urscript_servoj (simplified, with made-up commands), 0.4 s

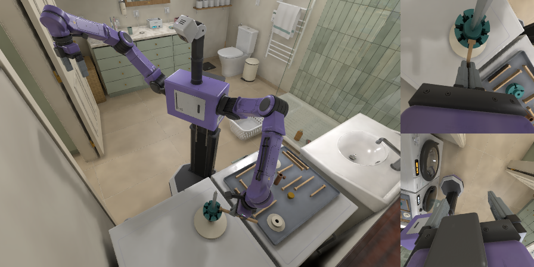R joints 169 37 27 63 68 159 113, 431 -414 581, 0 0 -100, 0 -100 0, 94. L joints 148 40 -9 87 6 -67 95, 501 442 187, 5 -30 -95, -99 -16 0, 7. Torso joints 823. Base. Camera 906 457 1022, -64 -31 -70, -47 88 4
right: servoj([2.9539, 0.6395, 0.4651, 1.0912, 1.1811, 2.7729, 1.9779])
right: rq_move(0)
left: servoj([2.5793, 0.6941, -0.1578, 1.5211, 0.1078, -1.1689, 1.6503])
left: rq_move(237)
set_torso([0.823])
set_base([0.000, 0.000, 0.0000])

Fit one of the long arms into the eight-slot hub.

left: servoj([2.5695, 0.6910, -0.1543, 1.5476, 0.0869, -1.1065, 1.6315])
left: rq_move(255)
set_base([0.000, 0.000, -0.0005])
